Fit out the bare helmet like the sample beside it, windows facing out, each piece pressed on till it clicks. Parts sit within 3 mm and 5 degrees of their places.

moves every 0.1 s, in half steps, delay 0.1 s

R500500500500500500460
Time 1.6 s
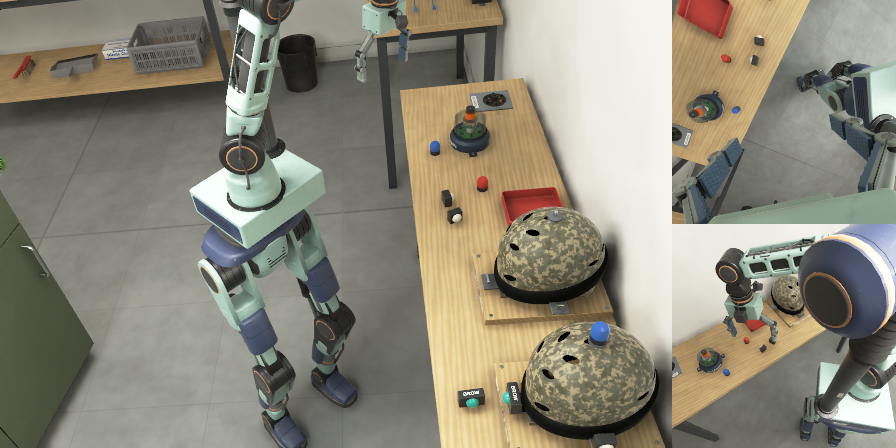C543 R504723630492600499426493433138e448640570

R502506499500500500460
R508518494500502500460
R518536488500514500460
R528554483500528500460
R533566480501544498460
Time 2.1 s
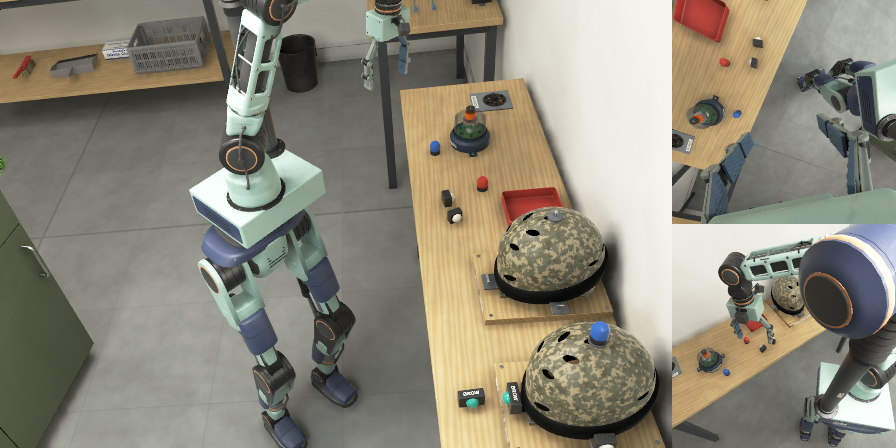C543 R508731628491600500420493441094e451641570

R535568479499556496468
R533566478499562496500
R533566480499562498500
R533568478499564498500
R533566480499564496500
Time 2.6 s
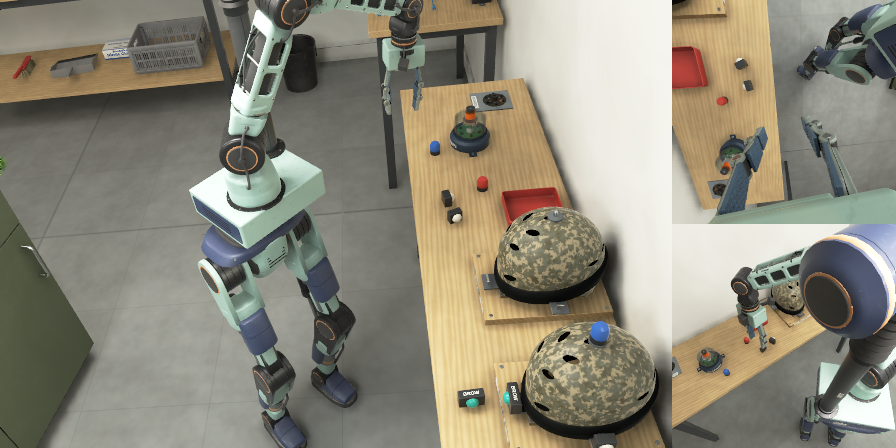C543 R516748622494600503401494488062e456643570

R533564480497564497500
R533566478497564497500
R535566479499564498500
R533566478499564498500
R533566478497564497500
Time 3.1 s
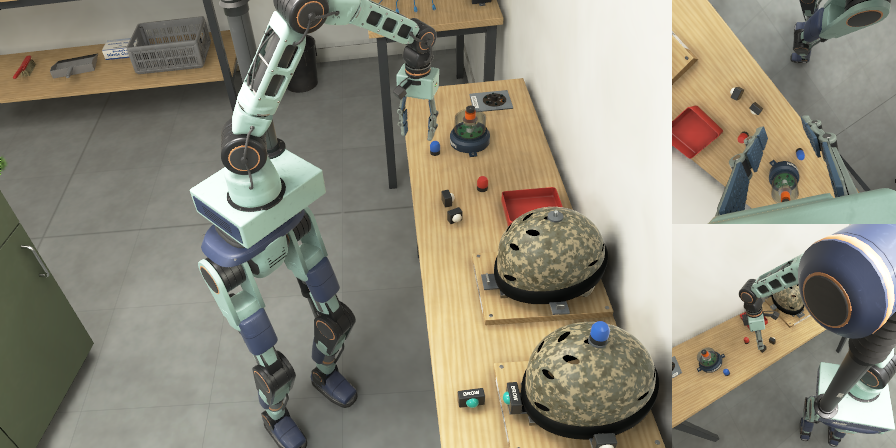C543 R526767616498600504414496552062e466649574

R533566480496562499500
R533568480496564499500e527528543
R531568480496564499500e517530571
R531566478496564499500e511536593
R536564475496562499500e511546601
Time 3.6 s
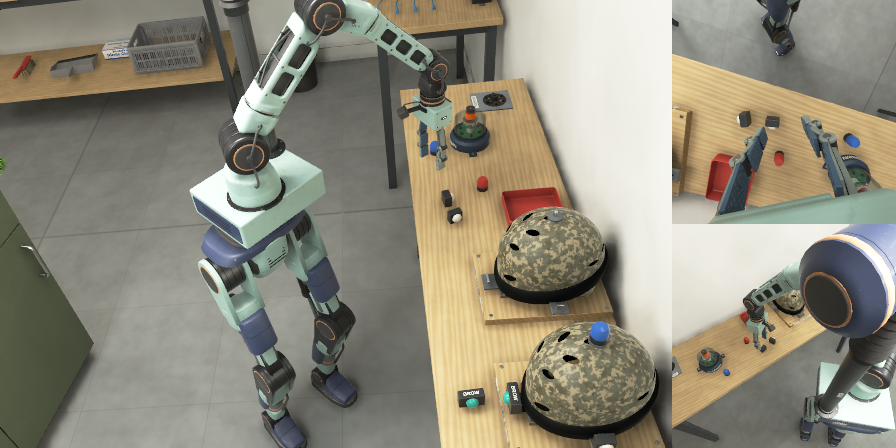C543 R534784611499600502454498589062e473656583

R538564475497548497500e516554583
R535568479497534497500e526556555
R523558486499518498500e526546532
R511542491e516532525
R501524496e505520518
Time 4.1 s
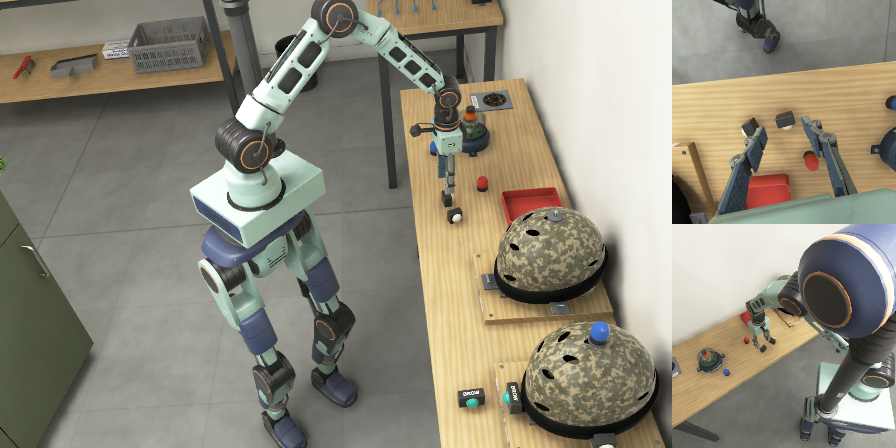C543 R542802606500600500486500599062e479671603

R500508500500500500500
hold
hold
R500502500500500500491
R499510502
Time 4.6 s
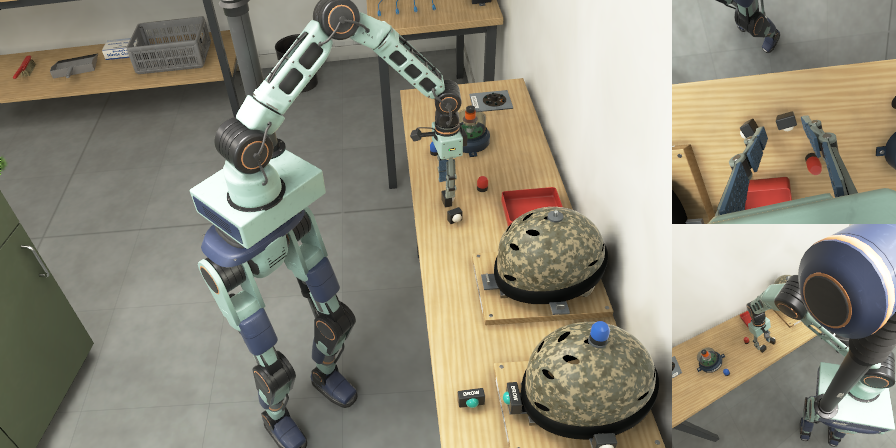C543 R542803606500600500486500599061e480672604

R501522504500498500500e504516516
R501540504e506530529
R500552506499496498500e509542536
R501542502e508532523
R500526500
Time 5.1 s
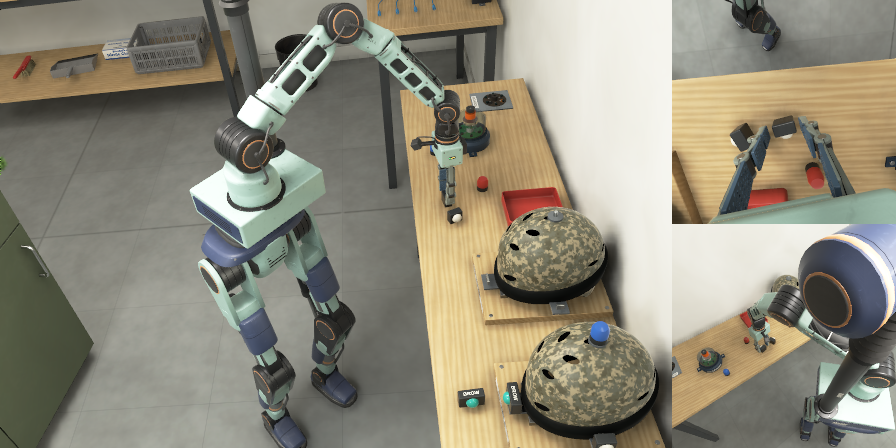C543 R543813607500600500483500599053e482680610

R500514500
hold
hold
R500500500500500500460
R500500500500500500460
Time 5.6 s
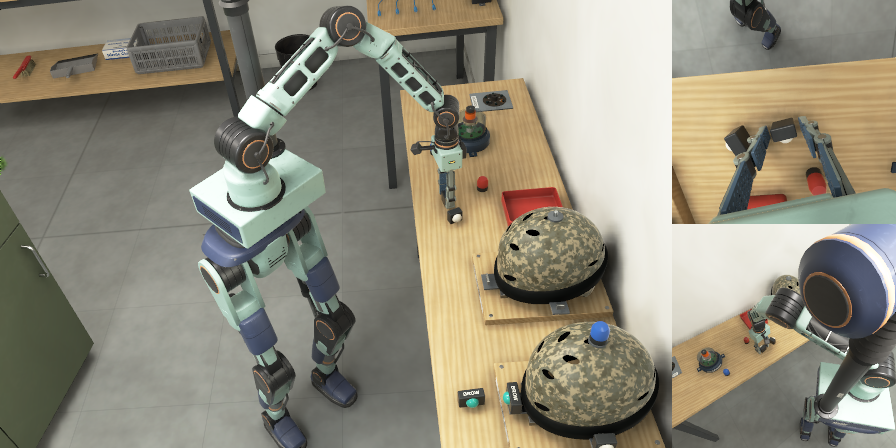C543 R543815607501600500484500599053e482681610

R500500500500500500460
R500500500500500500460
hold
hold
hold
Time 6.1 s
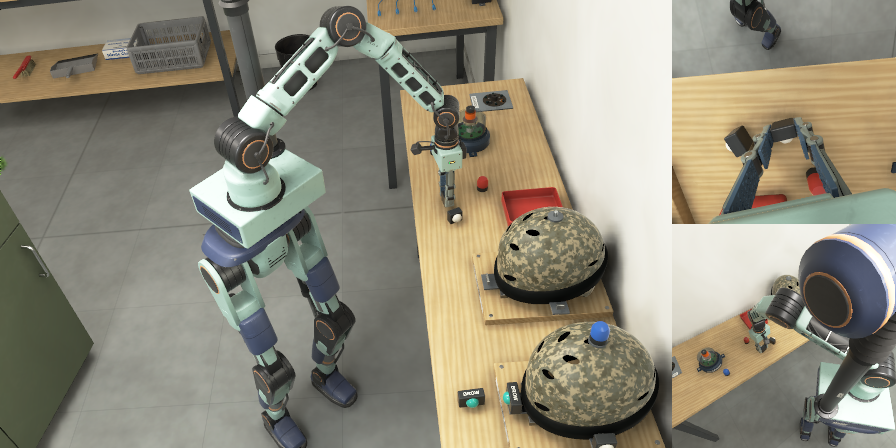C543 R543815607501600500484500599037e482681610

hold
R501488498
R501474498
R504460495500496500500
R505456491499490502500
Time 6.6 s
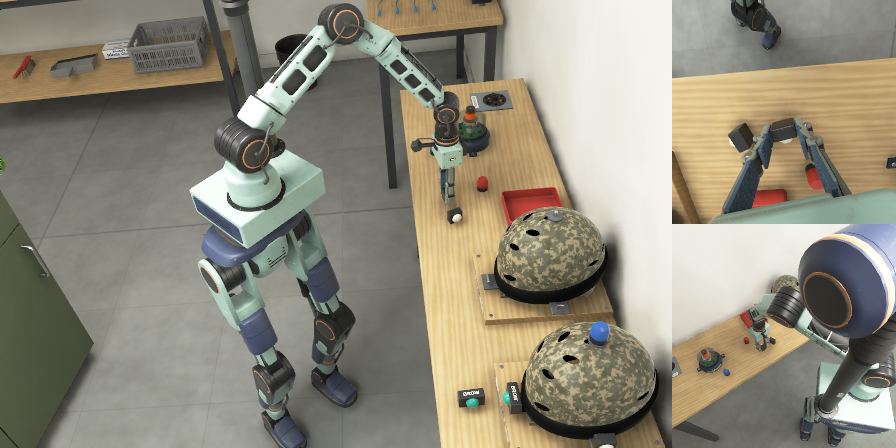C543 R543811607501600500483500599037e481679610

R508454486499474502500
R512454480500458500500
R515448477502446501500
R516442473502440501500
R516444473499442502500
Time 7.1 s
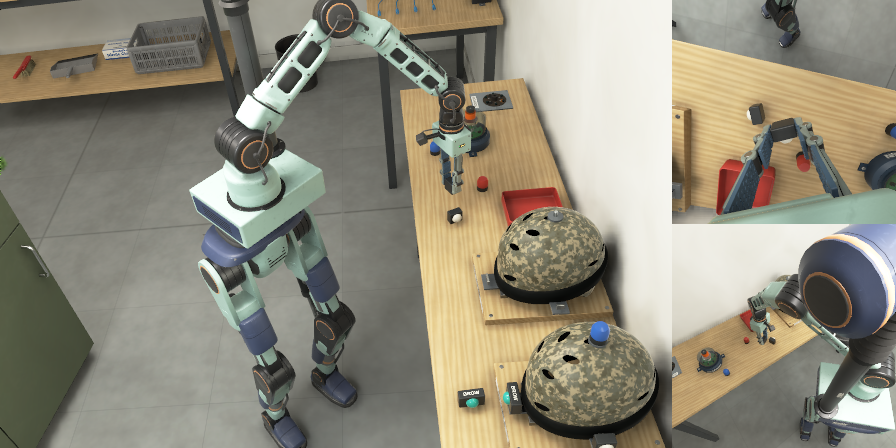C543 R546796601501600500445500584037e479669601

R512452479499450502500
R511462484500466500500
R507472490500482500500
R504484495
hold
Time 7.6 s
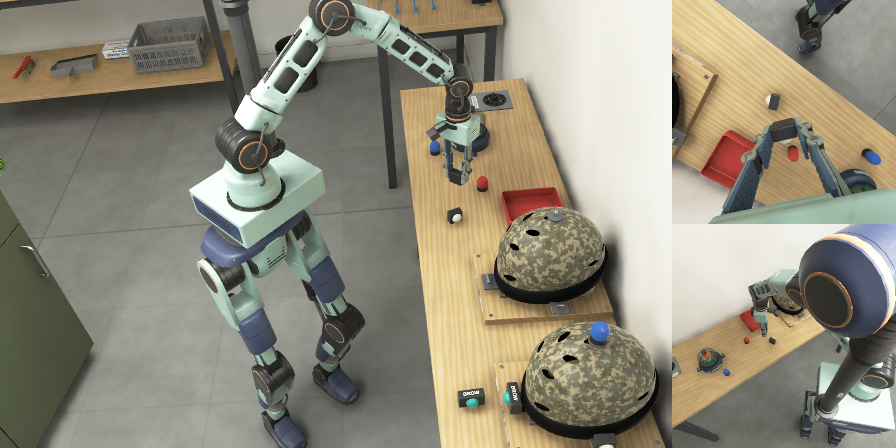C543 R548787597500600500424500565037e478665596

hold
B501500500
B509503500
B522508500
B536514500
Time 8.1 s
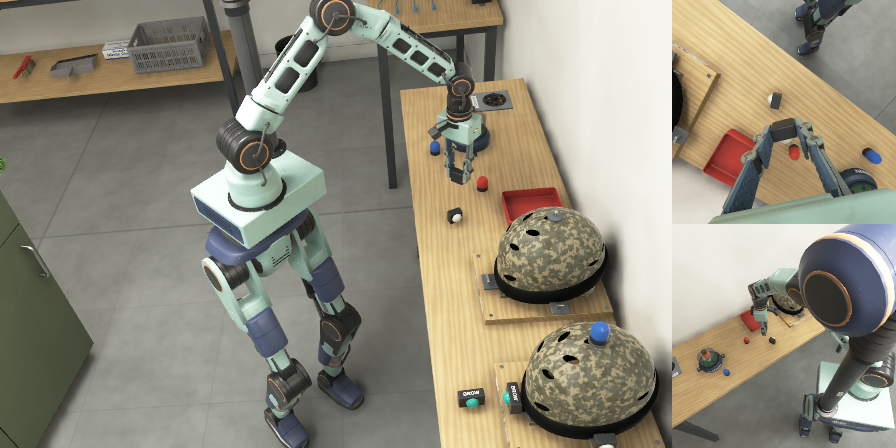C543 R550786596501600499424501566037e479665595

B546517500
R502502499 B549518500
B543515500
B531511500
B515506500
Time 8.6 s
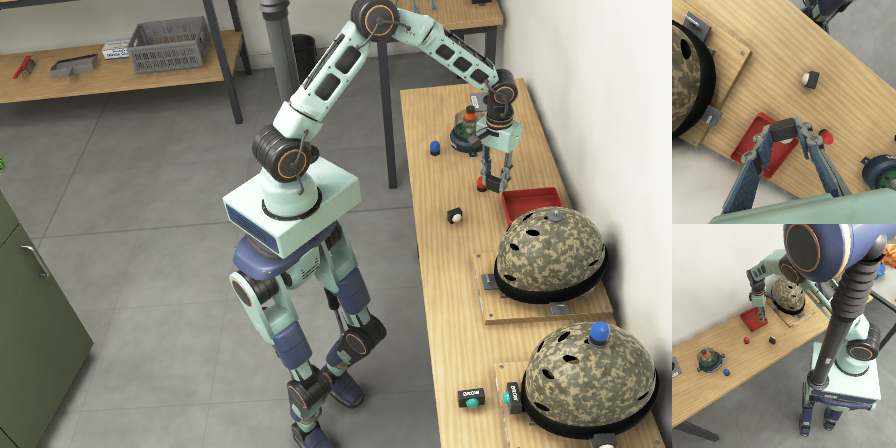C543 R575787584500600500425500566037e504665583

hold
hold
hold
hold
hold
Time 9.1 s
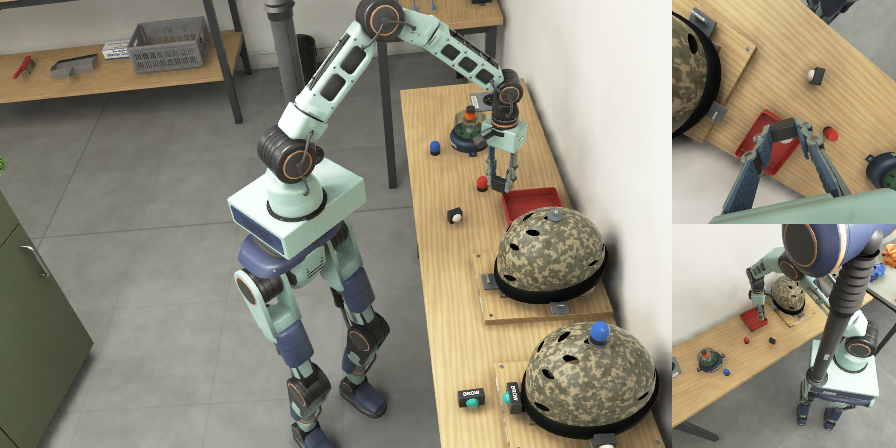C543 R575787584500600500425500566037e504665583

hold
R507498490500496500500
R515498475500490500500
R527496456500476500500
R535492441502460501500
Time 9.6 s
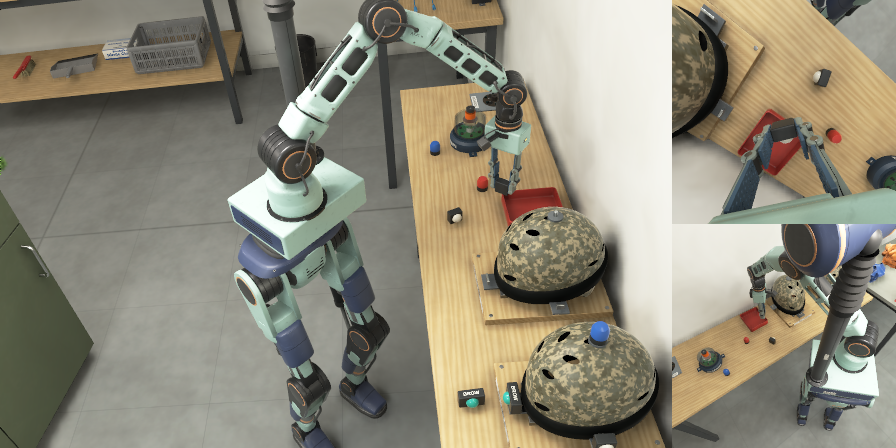C543 R578786579500600499419501558037e506666580

R538492438502452501500
R538492438500452500500
R538486440501452498500
R540480439501450498500
R537486442500458500500
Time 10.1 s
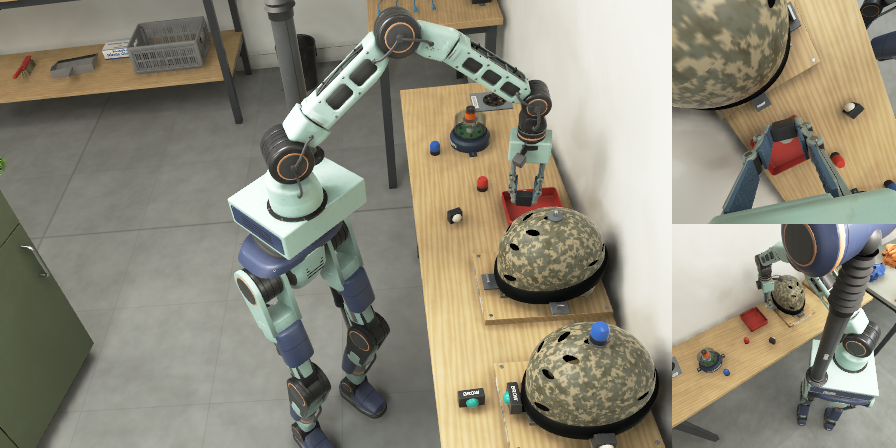C543 R587783564500600500402500521037e512668570

R529500450500470500500
R517516468500484500500
R510520480
R503516490
R501504498
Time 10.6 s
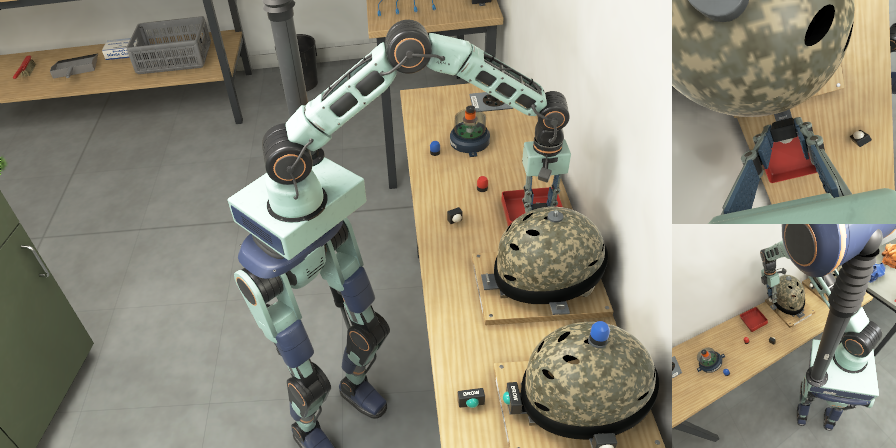C543 R593785554500600500400500502037e517672561

hold
hold
hold
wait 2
R500506500
R500514500
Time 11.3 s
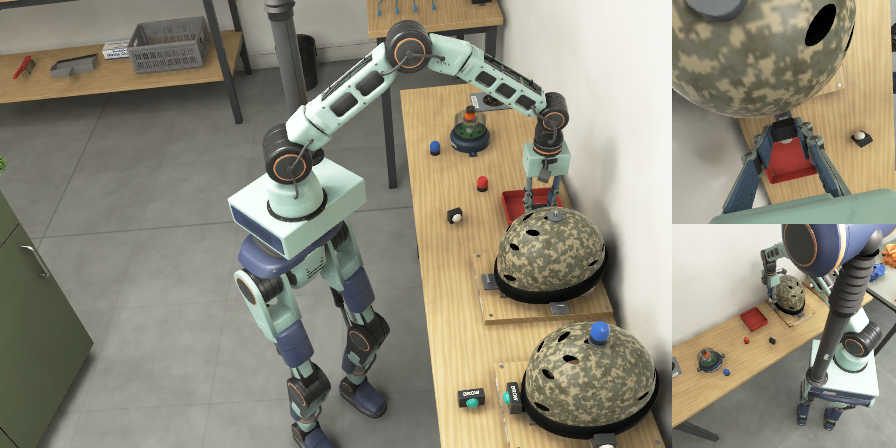C543 R593786554500600500400500502037e517672562

R502528499
R502536499
R501534498
R500526500
R500520500
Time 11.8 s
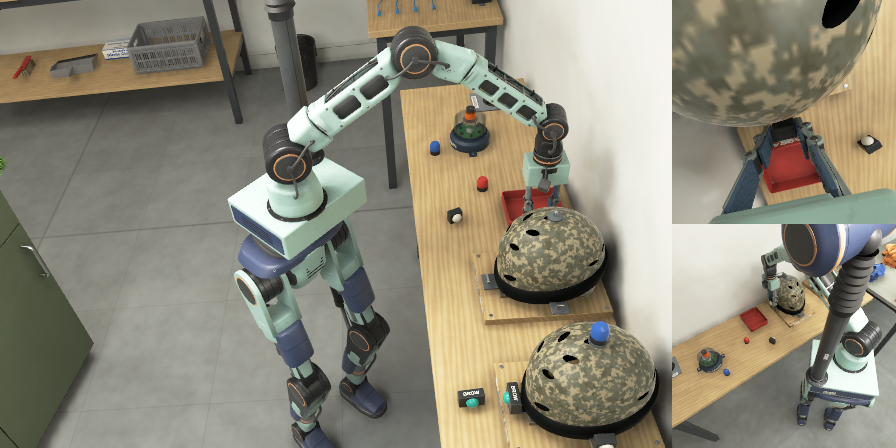C543 R593793553500600500400500502037e520676561

R500518500
R500514500
R500512500
R500508500
hold
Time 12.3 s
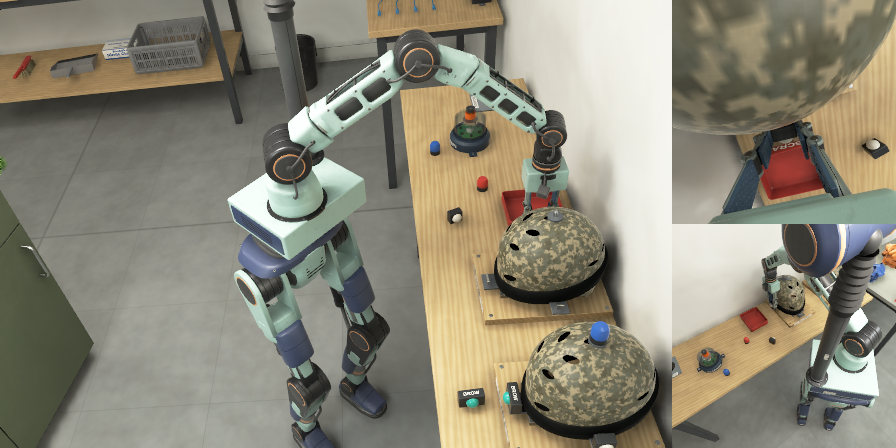C543 R593797553500600500400500502037e521678561

hold
R500510500
R500522500
R500528500
R500532500502500501500
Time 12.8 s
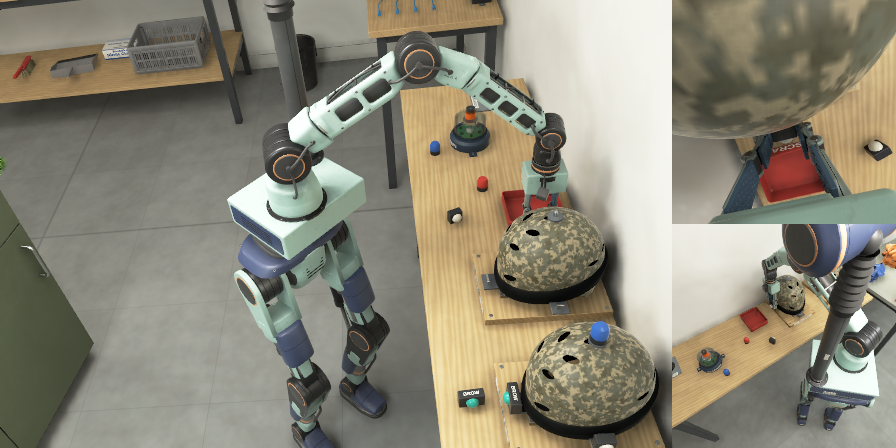C543 R593799553501600500400501502037e522679561

R500538500
R500540500
hold
hold
R500528500
R500514500
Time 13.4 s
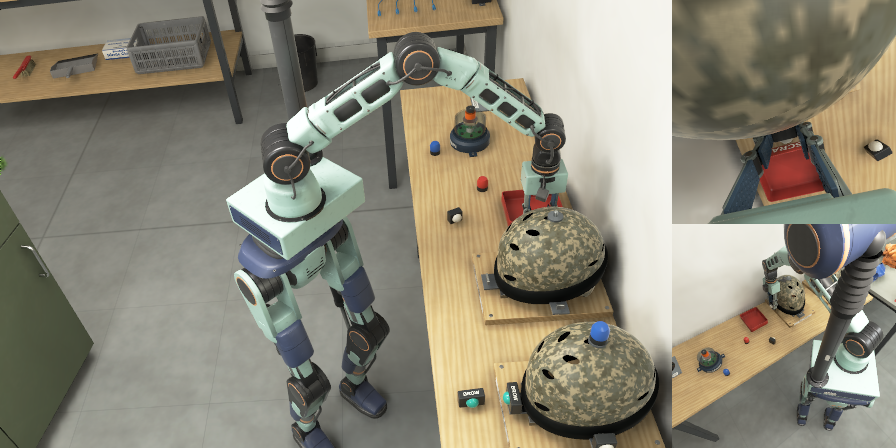C543 R593799553501600500400501502037e522679561

R500504500
R500496500
R500494500
hold
hold
R500492500499500502519
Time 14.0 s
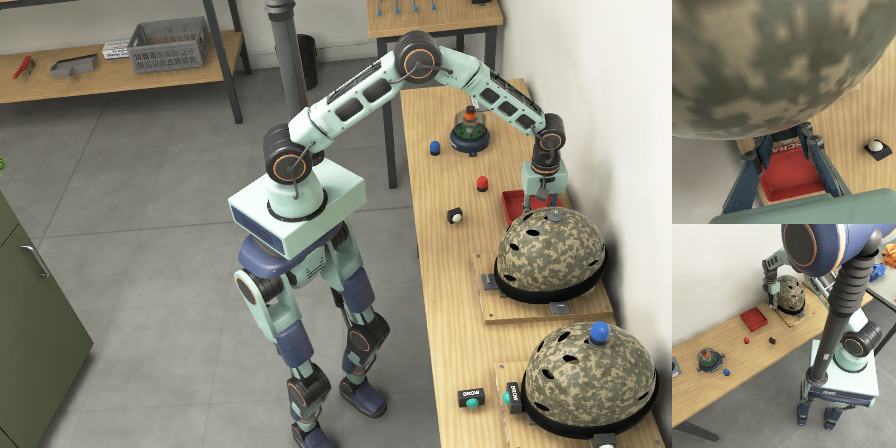C543 R593799553501600500400501502037e521678561

hold
hold
hold
hold
R500502500
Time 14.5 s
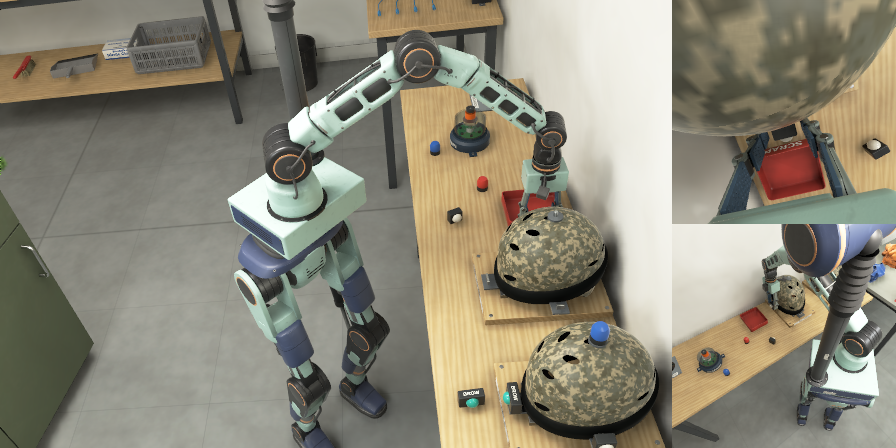C543 R593798553500600500400500502056e521678561

hold
hold
R499488504
R499474510
R496454528
R491444547500496500500
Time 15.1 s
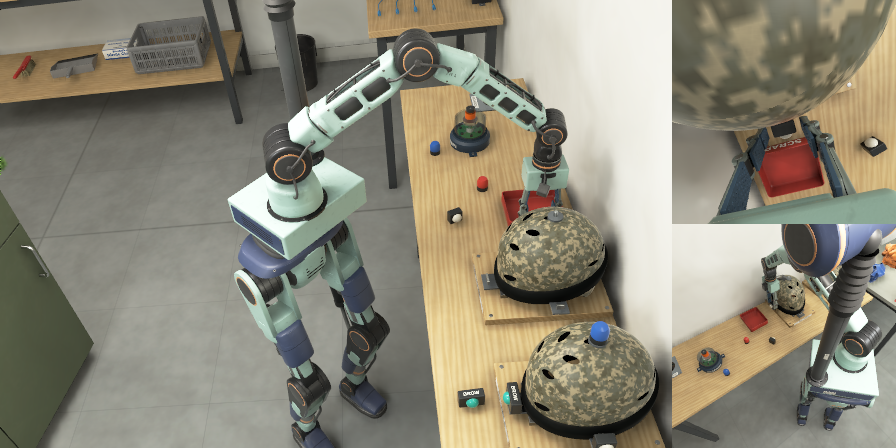C543 R593795554500600500400500502056e520677562

R480450571500486500500
R470468585500478500500
R460488589500470500500
R456502581500464500500
R453510578500462500500
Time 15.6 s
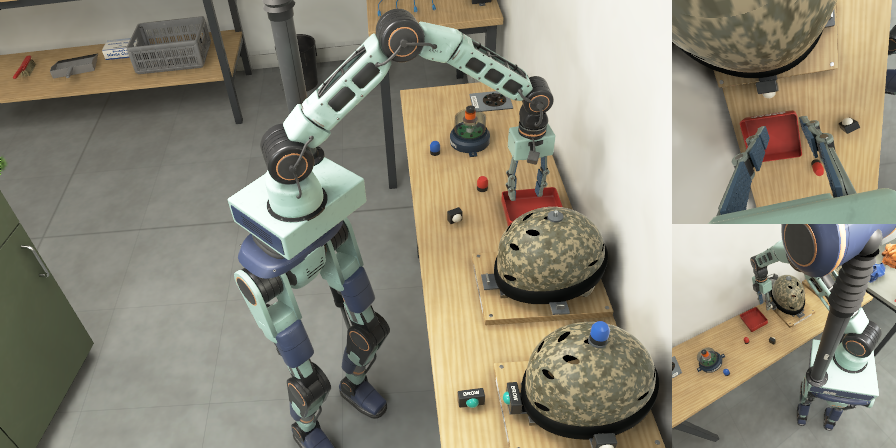C543 R587785573501600500401501487056e513668569

R452512576500462500500
R452514576501462502500
R452514576501462502500
R453514578500462500500
R454512581500462500500
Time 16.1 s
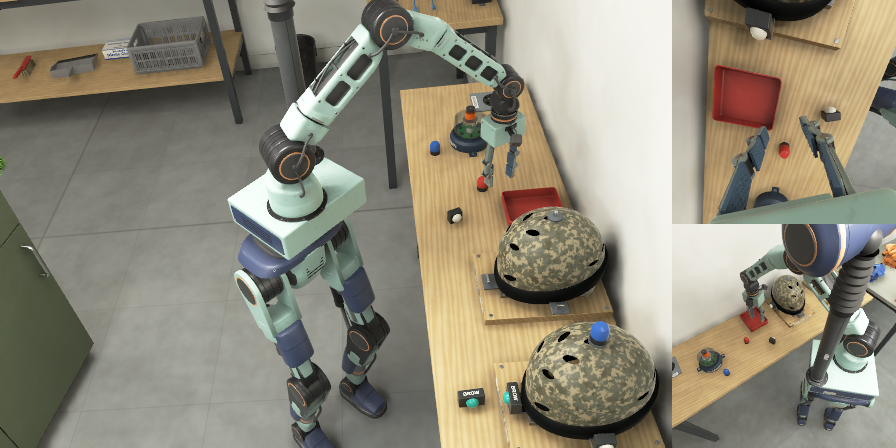C543 R573788596500600500414500450056e506664578

R458510582500462500500
R461508580502462501500
R459506580502462501500
R458506582500462500500
R456506581500462500500
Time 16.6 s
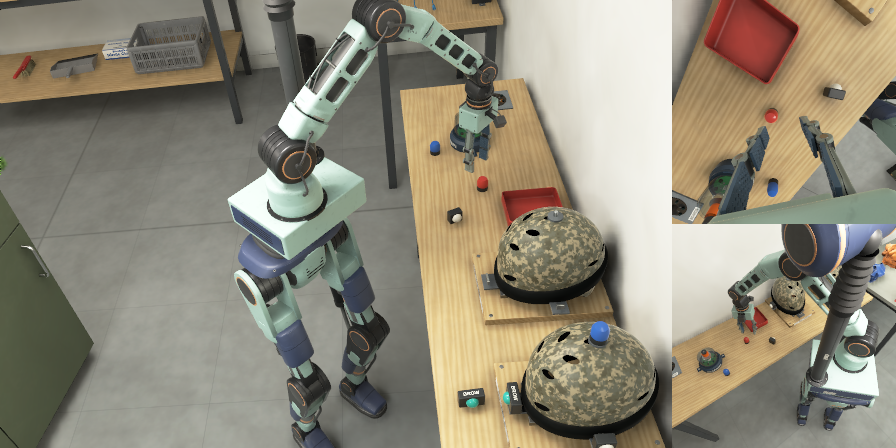C543 R562791618500600500437501422056e502665586

R454506581500462500500
R454504576500462500500
R451504578502462501500
R452506576502462501500
R453510578500462500500
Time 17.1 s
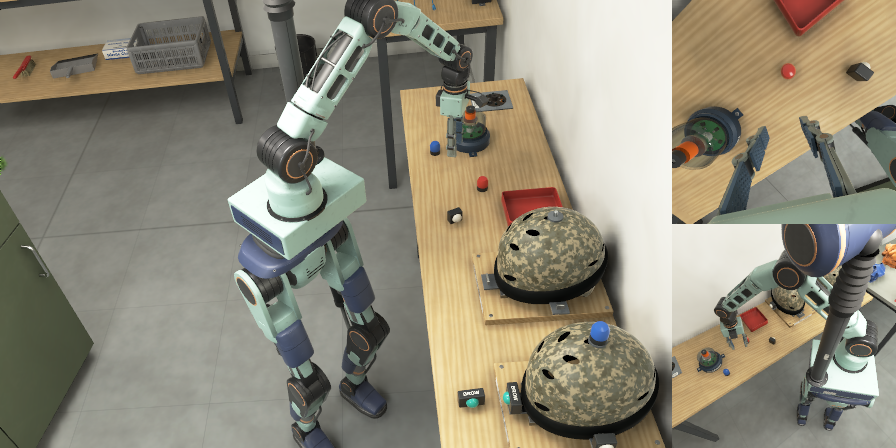C543 R550792638500600500465500406056e499666593

R462514585500464500500
R471518589500468500500
R482530586502476501500
R494540571502488501500
R501538542502494501500
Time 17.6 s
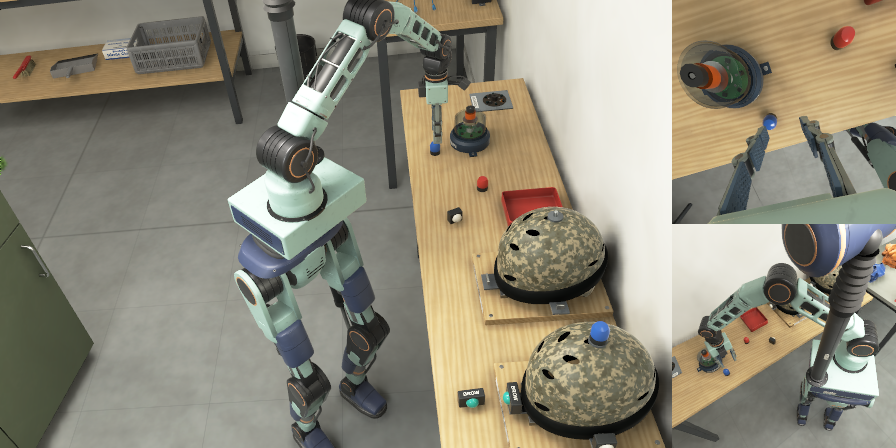C543 R541798663500600500496500400056e499678606

R501530517
R501516504
R502506501
hold
hold
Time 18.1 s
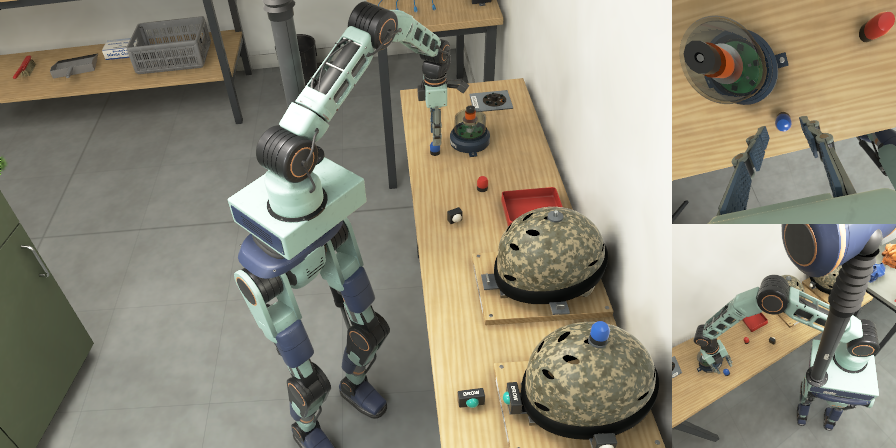C543 R541803667500600501498501400056e500682608

R499510502
R497524503498502499500
R496540505
R496550505
R498544501
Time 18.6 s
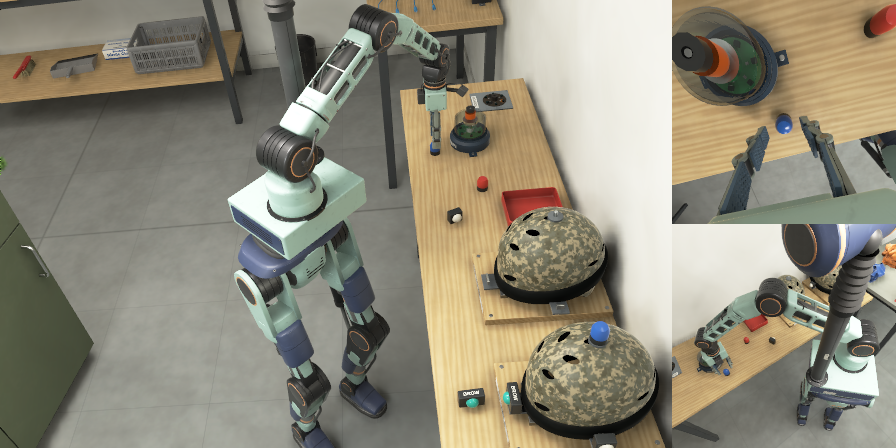C543 R541809667500600500497500400056e501687611

R500530500500500500500
R501516498
hold
R500500500
hold
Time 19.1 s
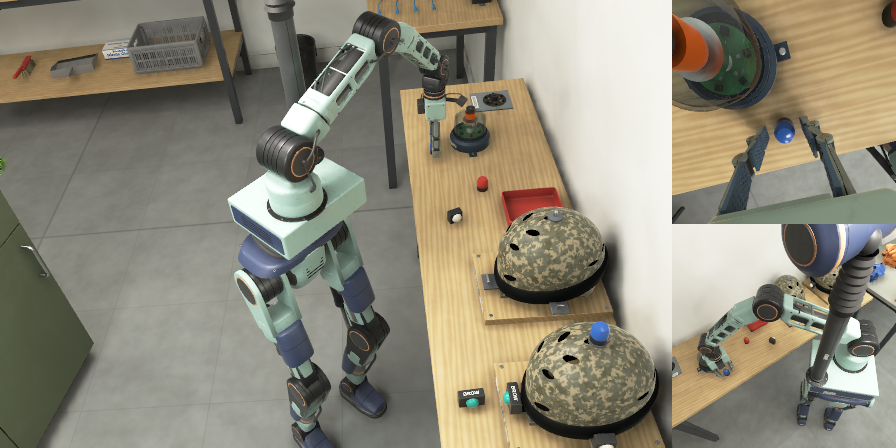C543 R541815667500600500497500400056e502690612

R500500500500500500460
R500500500500500500460
R500500500500500500460
R500500500500500500460
R500500500500500500468
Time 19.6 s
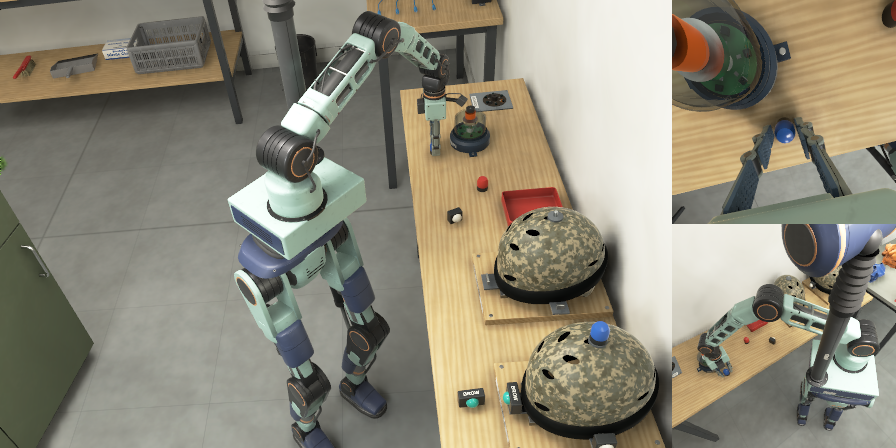C543 R541815667500600500497500400031e502690612

hold
hold
hold
hold
hold
R501488498
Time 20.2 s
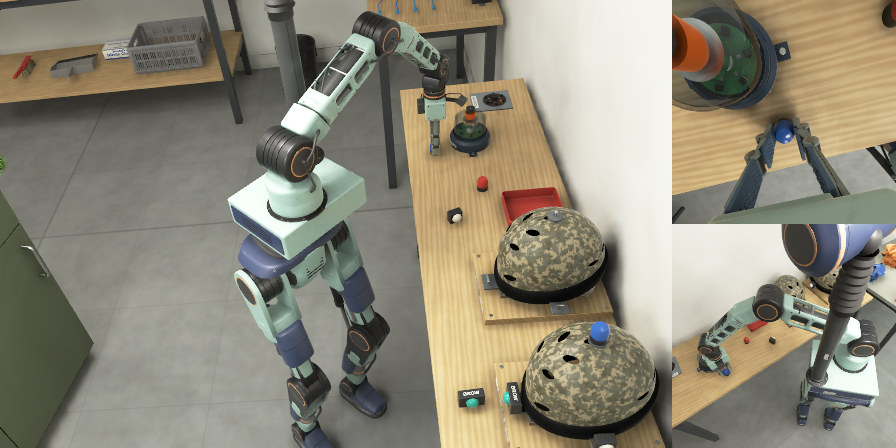C543 R541815667500600500497500400030e502690612

R501470496
R501444488
R503424476
R508416457
R514420437
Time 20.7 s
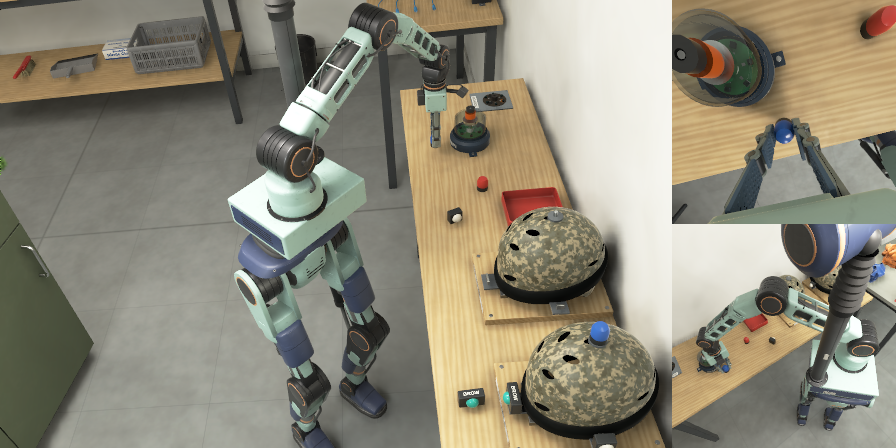C543 R541804665501600500497500400030e500681608

R522428421
R527440412
R532456409
R537464405
R540468401
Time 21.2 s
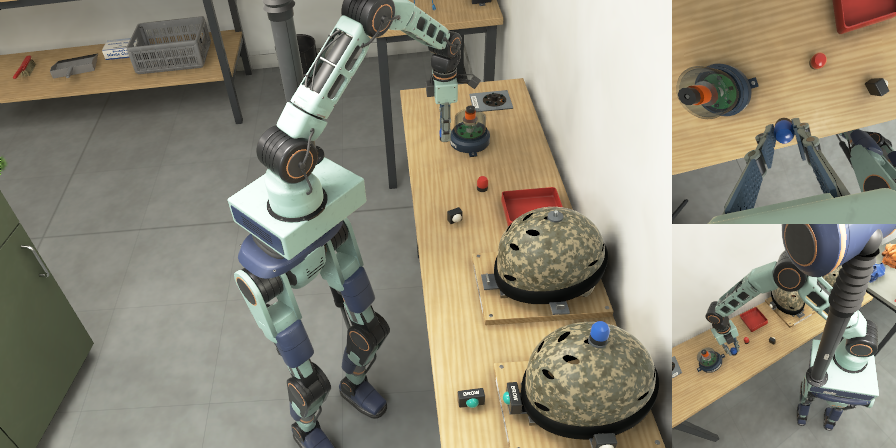C543 R548786641500600500497500400030e498663589

R540468401
R540470401
R537472405
R540470403
R540466403
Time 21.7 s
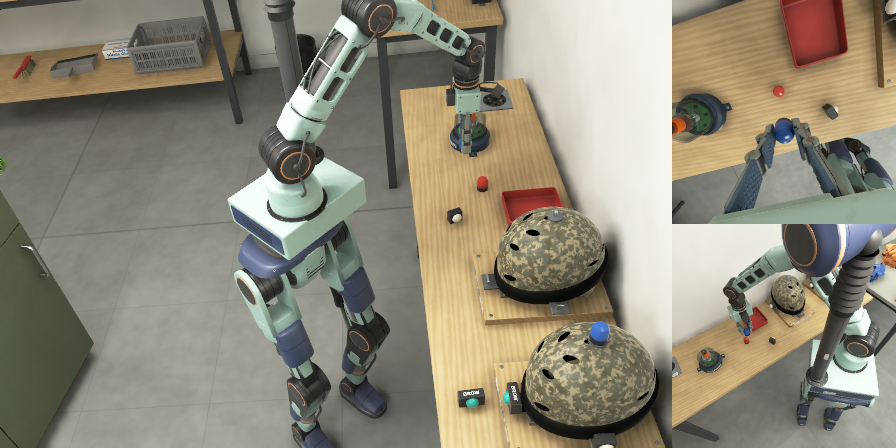C543 R559777614500600500497500400030e498656573

R537464405
R538462403
R539462405
R539462405
R538462403e499494466
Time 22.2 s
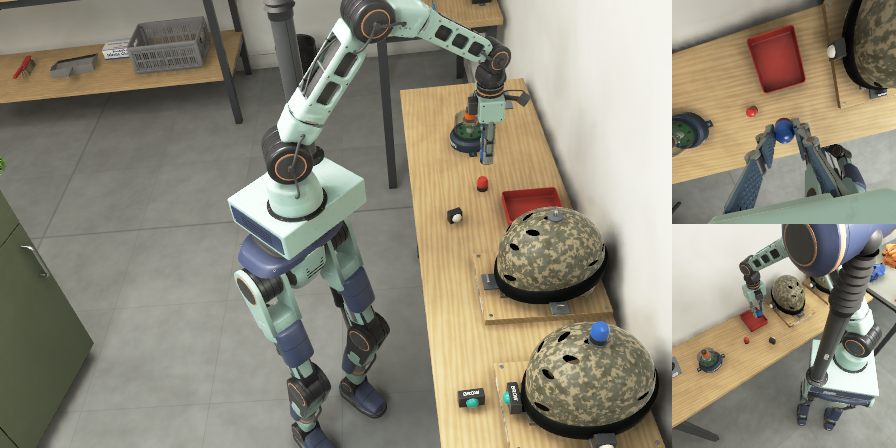C543 R568768591500600500497500400030e498653563

R537464405e502498469
R539466405500500500500e507502467
R540468403
R540468403
R539468405
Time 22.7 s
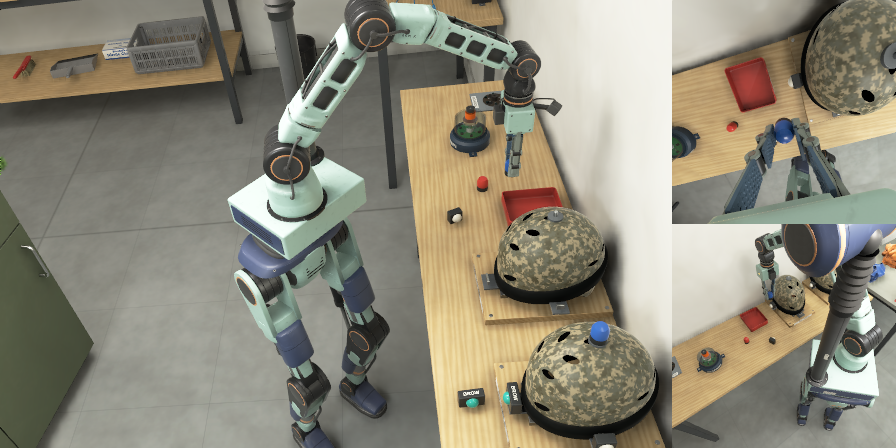C543 R579757561500600500497500400030e499653551

R539468405
R539466405
R539462407
R536458408
R532464416
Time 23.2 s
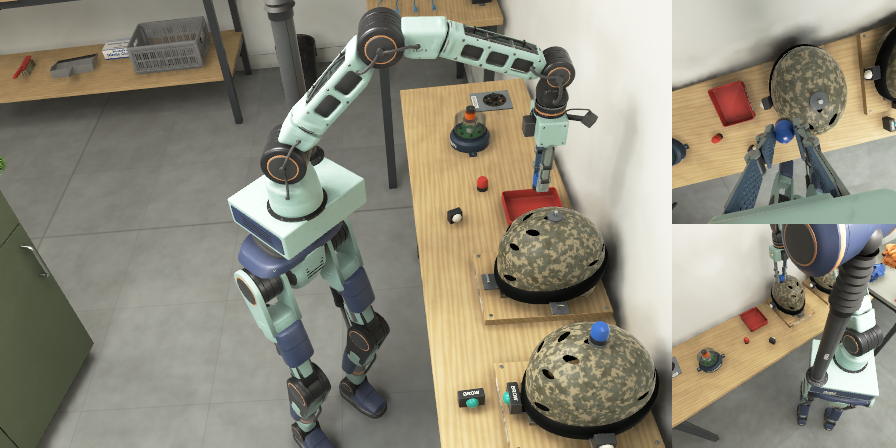C543 R589749538500600500498500400030e504657544

R528476431
R519492454
R511508476
R505510491
hold
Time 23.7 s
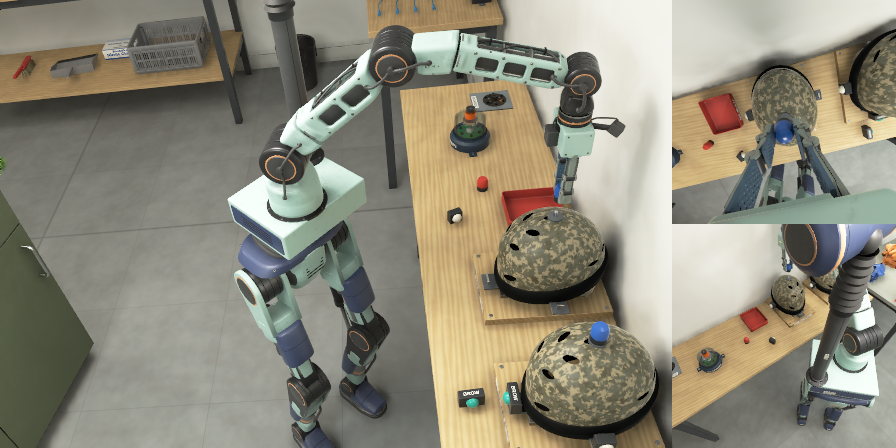C543 R595744521500600500497500400030e509663537

hold
hold
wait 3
R498504501
R493512502
R491520502502500501500
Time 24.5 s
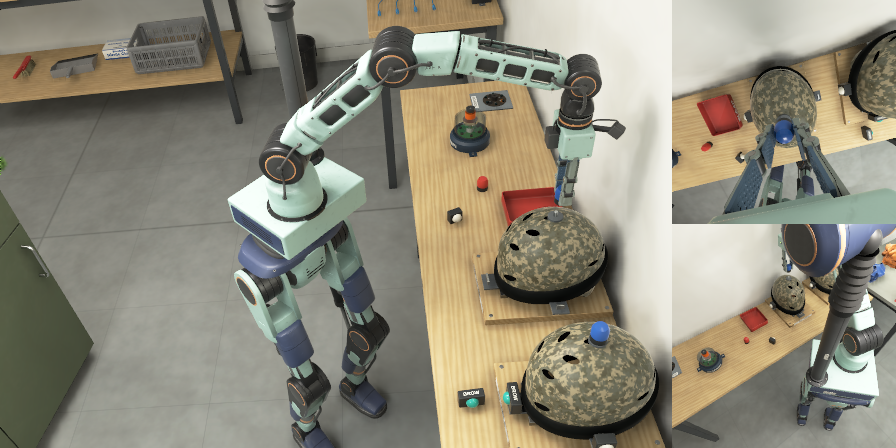C543 R594745522500600499497499400030e509663537

R489528503
R493526502
R498520501
R500518500
R500518500
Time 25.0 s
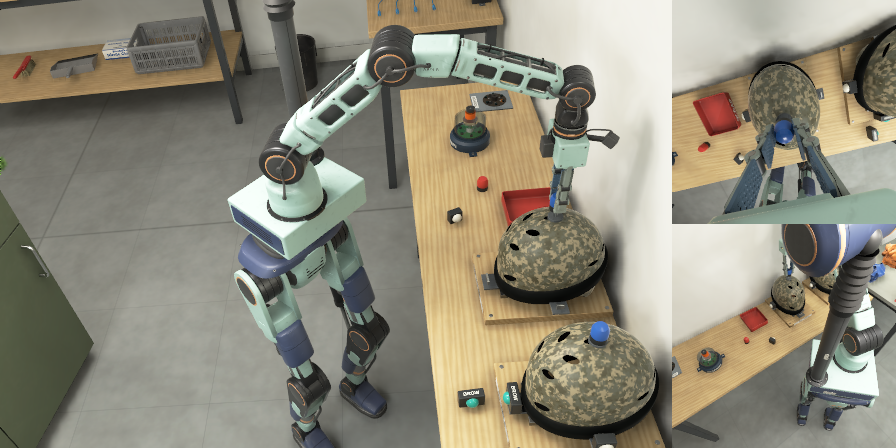C543 R593751522500600500497500400030e509663536

R500514500
R499512502
hold
hold
hold
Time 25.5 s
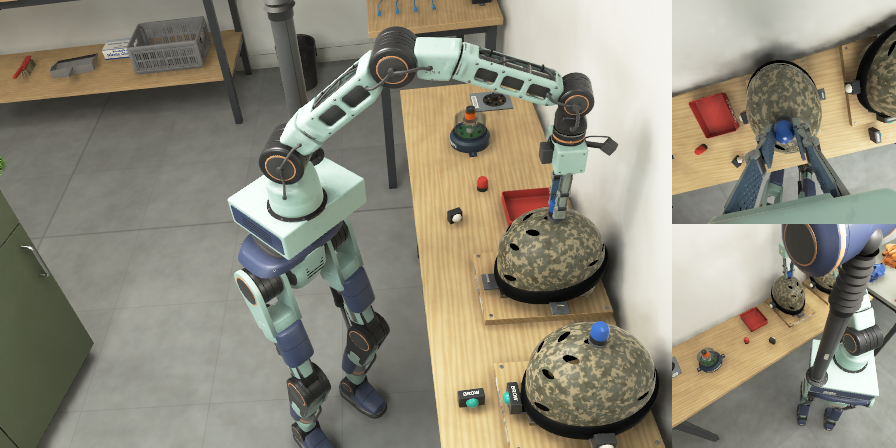C543 R593754522500600500497500400030e509663536

hold
R499508502
R499518502
R499526502
R499534502
R499538502
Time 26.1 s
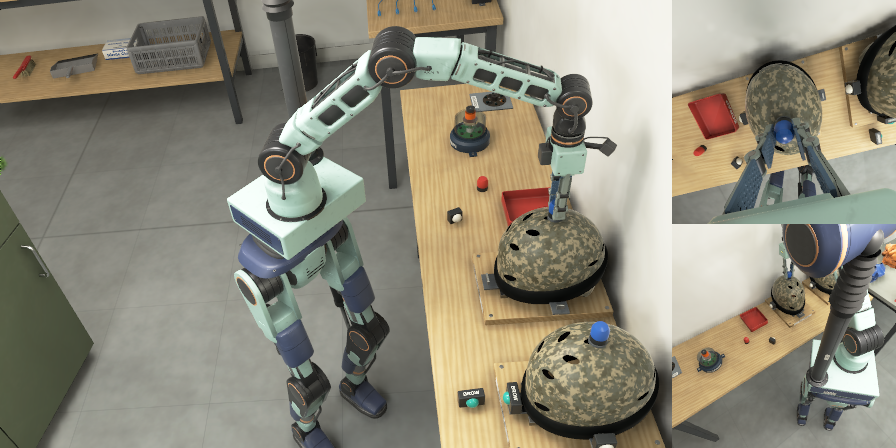C543 R593755522501600500497500400030e509664536

R499540502
hold
hold
hold
R499524502
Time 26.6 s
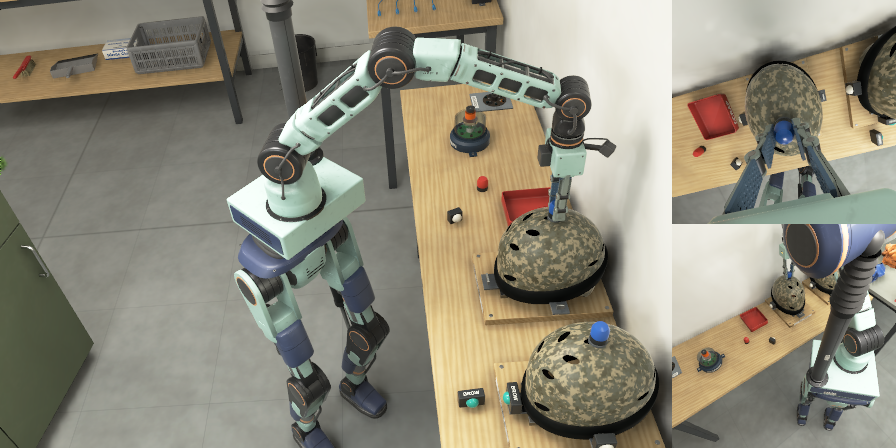C543 R593756522501600500498500400030e509664536

R499514502
R499504502
R499494502
R499492502
hold
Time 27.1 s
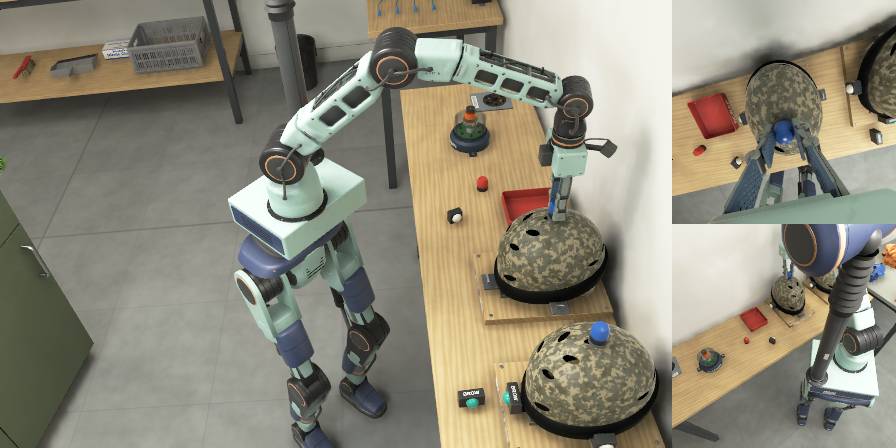C543 R593756522500600500498500400030e509664536

hold
R499492502500500500520
hold
hold
hold
hold
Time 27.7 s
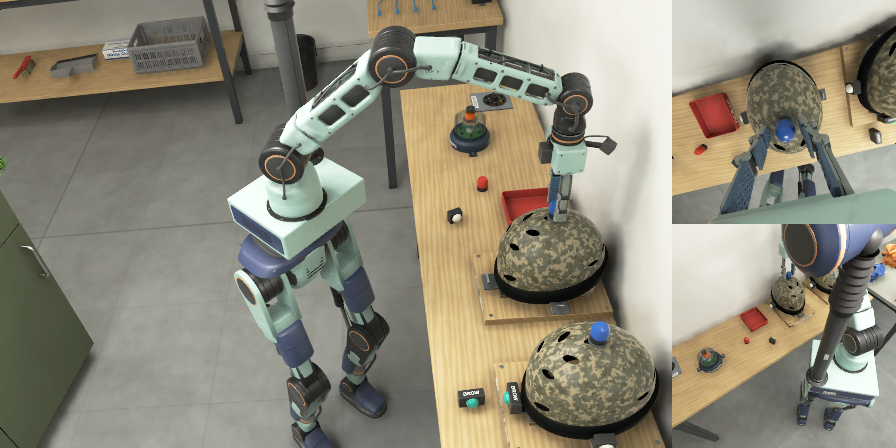C543 R593755522500600500498500400050e509663537

hold
hold
hold
R498488499
R496470499
R483448501500498500500
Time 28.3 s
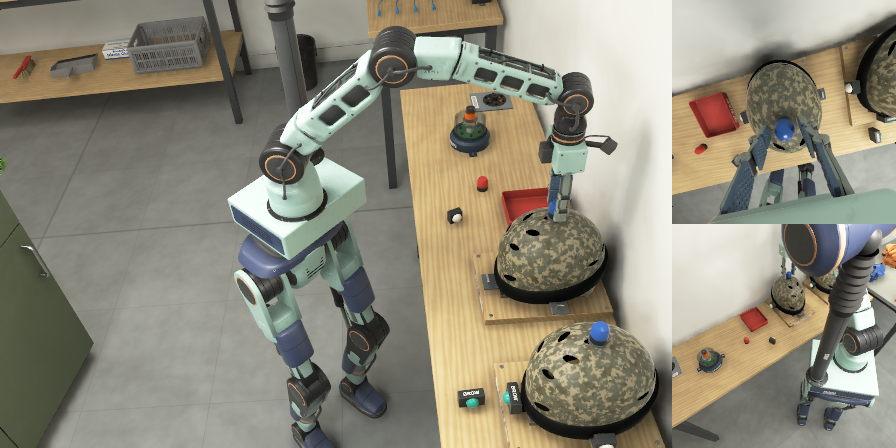C543 R592752522500600500498500400050e508662537

R467438507500494500512
R451450519500484500500
R440476535502472501500
R441510556501454502500
R446534572499442502500
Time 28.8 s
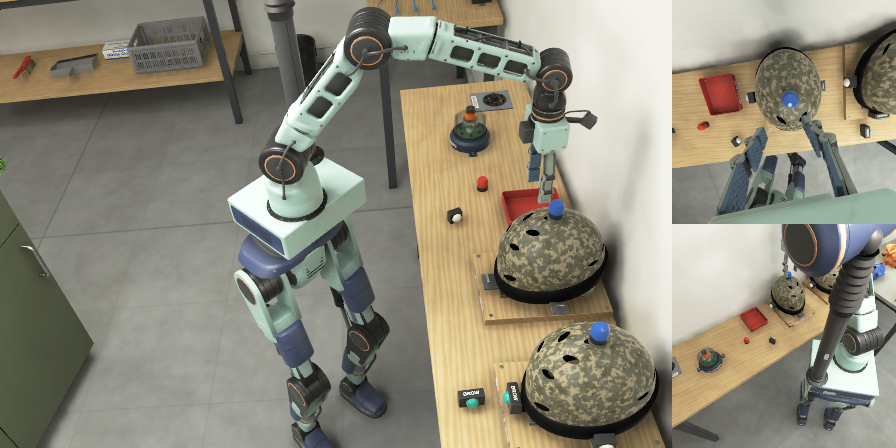C543 R581743528500600501514500401062e498653539

R454550581500436500500
R458560584500432500500
R463564581502432501500
R464566577501434502500
R462570575501434502500
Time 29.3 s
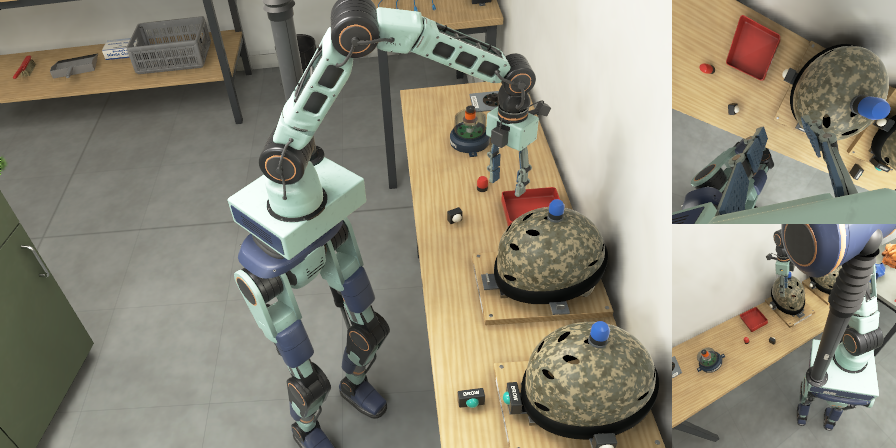C543 R568760551500600500573500432062e492648543

R460570574502436501500
R458570575502434499500
R457566571501436498500
R453568572500434500500
R453570572502434501500e525516522
